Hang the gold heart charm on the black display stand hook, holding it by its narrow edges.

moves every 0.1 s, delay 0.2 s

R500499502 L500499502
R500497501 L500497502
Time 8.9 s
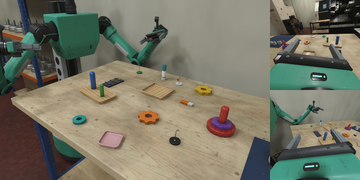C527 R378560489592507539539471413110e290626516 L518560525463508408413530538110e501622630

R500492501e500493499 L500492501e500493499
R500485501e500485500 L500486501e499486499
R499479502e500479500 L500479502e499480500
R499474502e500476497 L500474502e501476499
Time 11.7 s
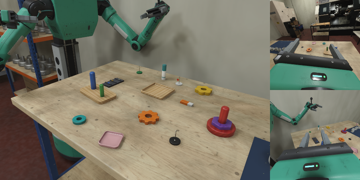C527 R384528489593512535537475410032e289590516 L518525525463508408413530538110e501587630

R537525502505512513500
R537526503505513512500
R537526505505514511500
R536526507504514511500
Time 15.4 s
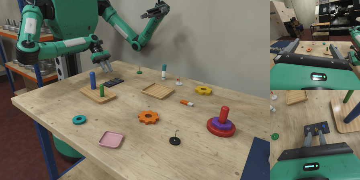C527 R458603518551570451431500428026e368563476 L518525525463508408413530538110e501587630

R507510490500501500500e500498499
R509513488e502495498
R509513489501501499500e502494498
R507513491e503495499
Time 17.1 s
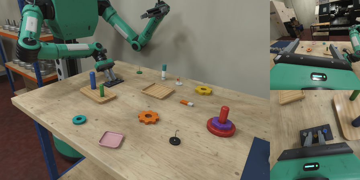C527 R464614510551571451430501429022e369559475 L518525525463508408413530538110e501587630

hold
R499499501500500500497
hold
hold
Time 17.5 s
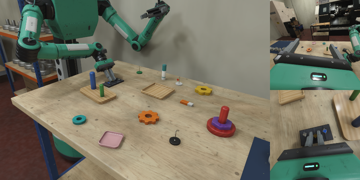C527 R464614510551571451430501429016e369559475 L518525525463508408413530538110e501587630

R499493500
R499486501
R500479501500495499500e497486494
R501473502499490499500e493480491
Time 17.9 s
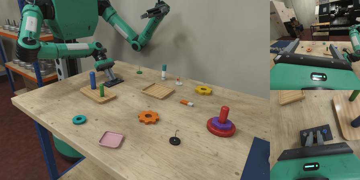C527 R464612510550571451430500429014e369559475 L518525525463508408413530538110e501587630

R501468502499486498500e487476489
R501465503499483497500e482474488
R501463502499482497500
R502463503499482497500
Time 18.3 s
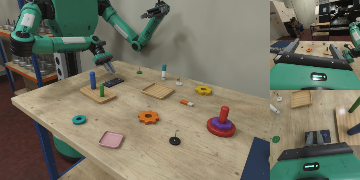C527 R465601511559569459442501419014e366552471 L518525525463508408413530538110e501587630

R502464503498482496500
R501465503498483496500e479476493
R501469503498485496500e483477495
R501475503498488496500e486481496
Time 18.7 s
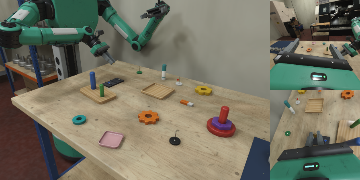C527 R465586512571565474465501406014e357541467 L518525525463508408413530538110e501587630

R500483502498492497500e490490498
R500489502499495499500
R500494501
R500497501500499499500
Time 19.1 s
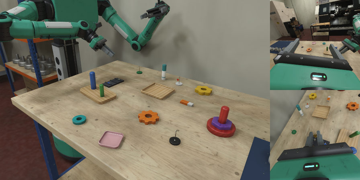C527 R466577513577561484480500402014e351533465 L518525525463508408413530538110e501587630

R499499501
hold
hold
B499497501
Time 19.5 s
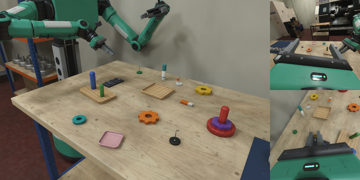C527 R466576513578561486482500402014e350533465 L518525525463508408413530538110e501587630

B498492503
B497487505
B495481507
B494475510
B493470512
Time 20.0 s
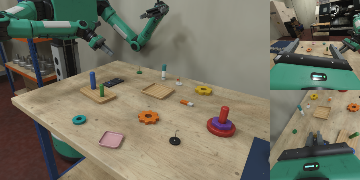C527 R464576512578561486482500402014e348533463 L517525525463508407412530537110e499587629

B492466514
B490460515
B489455517
B488451519
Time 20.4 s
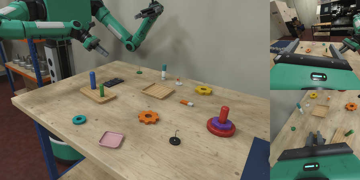C527 R457576509578561489486500401014e343533455 L509525523466508406411530534110e488587627

B488447521
B487443523
B486440524
B485436525
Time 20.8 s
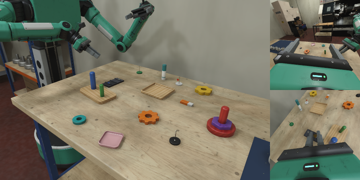C527 R446576502579561493491500400014e335533442 L497525519472508404409530529110e469587621

B485433526
B484431527
B484430527
B483428528
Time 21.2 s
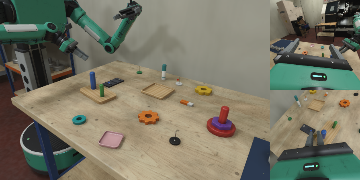C527 R432576492579561499499500400014e325533424 L481525513479508403407530523110e446587613

B483427528
B483426529
B484426529
B483426529
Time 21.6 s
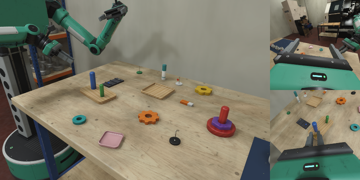C527 R416576479579561506507500400014e316533403 L464525504487508401406530515110e421587601

B483428528
B484429528
B484430527
B484432526
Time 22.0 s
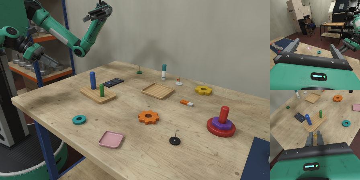C527 R402576465578561512516500401014e308533381 L447525494496508400405530507110e396587587

B485434525
B486437525
B486441524
B487445522
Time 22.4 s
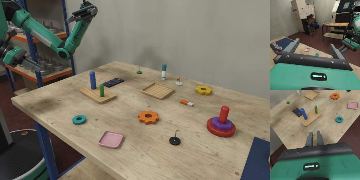C527 R389576451577561518523500403014e303533360 L432525483503508400405530499110e374587572

B488448520
B489452518
B490457517
B491462515
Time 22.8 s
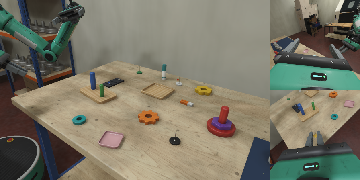C527 R380576438576561524530500405014e300533342 L421525474510508401405530493110e357587558

B492467513
B493472511
B494477509
B495482507
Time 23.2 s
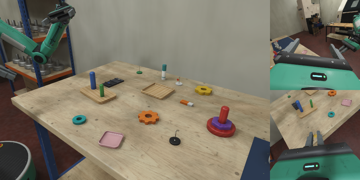C527 R374576429575561527534500406014e298533329 L413525466514508401405530489110e346587548

B497488504
B499494502
B501498502
B503496503
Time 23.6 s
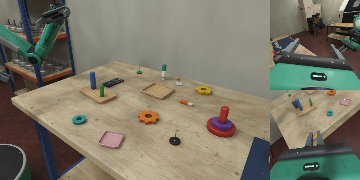C527 R371576425574561529536500407014e298533323 L409525462517508402406530487110e340587543

B507490506
B511485510
B514480513
B517475516
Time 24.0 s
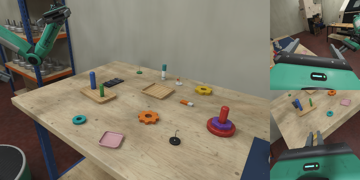C527 R372576425574561529537500407014e300533321 L410525463518508402406530485110e340587541

B521471519
B524467522
B527463525
B530458527
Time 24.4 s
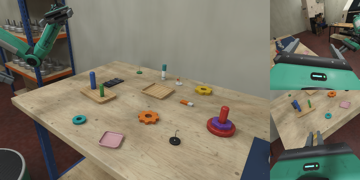C527 R379576419572561533541500409014e312533313 L415525459522508403407530481110e342587535

B533455529
B535452532
B538449534
B539446536
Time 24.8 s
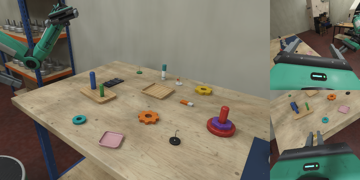C527 R392576411570561538548500412014e333533300 L425525454530508405408530474110e345587524

B541444537
B543442538
B544441539
B544440540
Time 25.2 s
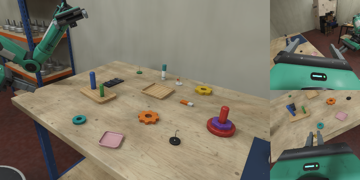C527 R409576402565561545557500418014e362533286 L437525449540508409412530464110e351587509

B545440540
B545440540
B545440540
B544440539
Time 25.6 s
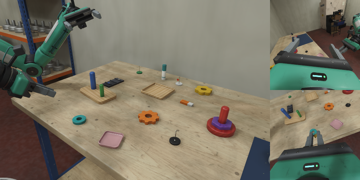C527 R430576395559561553566500425014e397533274 L452525444550508414416530454110e359587494

B543441539
B542443538
B541445537
B539447535
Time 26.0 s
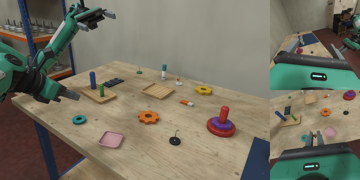C527 R451576389553561559575500434014e432533265 L468525441560508420422530445110e369587480

B537450533
B535453531
B532456529
B529459527
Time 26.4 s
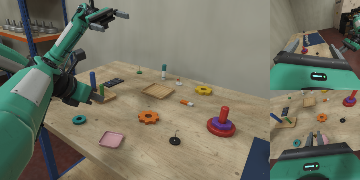C527 R471576387546561565581500442014e465533262 L482525440568508427429530437110e380587469

B526463524
B523468521
B520472518
B517476516
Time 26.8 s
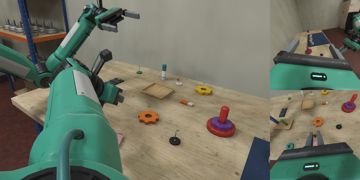C527 R486576386541561568586500449014e490533261 L492525440574508433434530431110e388587460

B513481513
B510486509
B506491505
hold
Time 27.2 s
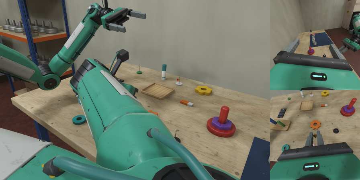C527 R495576387537561570588500453014e505533262 L499525440577508436437530428110e393587456

hold
hold
hold
hold
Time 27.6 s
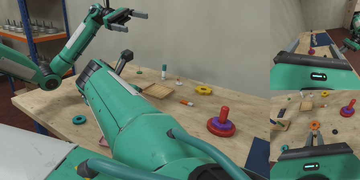C527 R496576387537561570589500454014e508533262 L500525440577508437438530428110e395587455

hold
hold
hold
R503501497501500499500
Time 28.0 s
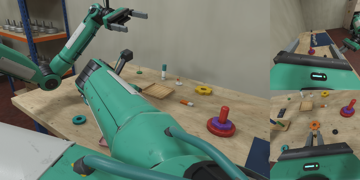C527 R496576387537561570589500454014e508533262 L500525441577508437438530428110e395587455

R508504494503500498500
R516509490506499497500
R521511488508499496500
R521511488507499496500
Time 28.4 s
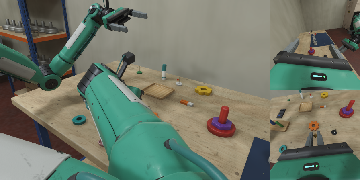C527 R499577386538558572589500454014e507534259 L500525441577508437438530428110e395587455

R517510490506499497500e488520479
R515509492506499497500e482538479
R514510492506499497500e476550479
R516511491506499497500e471554481
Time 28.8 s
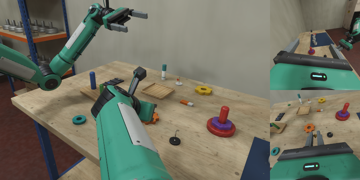C527 R507582381539549578589500455014e503541249 L500525440577508437438530428110e395587455

R518512491507499496500e468553484
R520514490508499496500e467548487
R521516491508500496500e469541491
R523519492509500495500e470538495
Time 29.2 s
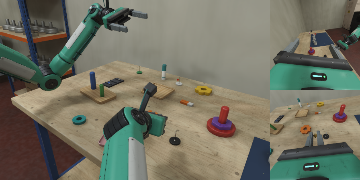C527 R515587378539539583590500457014e491562240 L500525440577508437438530428110e395587455

R524522493509499494500e473534500
R520523496508499496500e480528504
R516520499505500497500e487522508
R510517502e492517510
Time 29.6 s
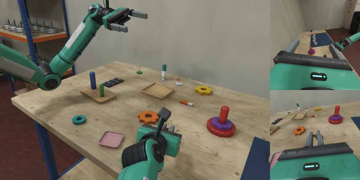C527 R525596375540526588591500458014e479578237 L500525440577508437438530428110e395587455

R506514504501500499500e495513511
R503510504e497509509
R501505503e498506507
hold
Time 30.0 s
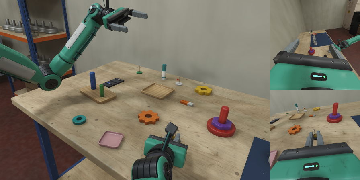C527 R530603376540522589591500459014e474585240 L500525440577508437438530428110e395587455

R499500500
hold
hold
R499499503
R499500506
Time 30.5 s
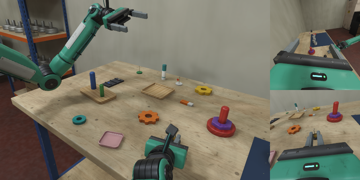C527 R530604377541522589591499459014e473587241 L500525440577508437438530428110e395587455

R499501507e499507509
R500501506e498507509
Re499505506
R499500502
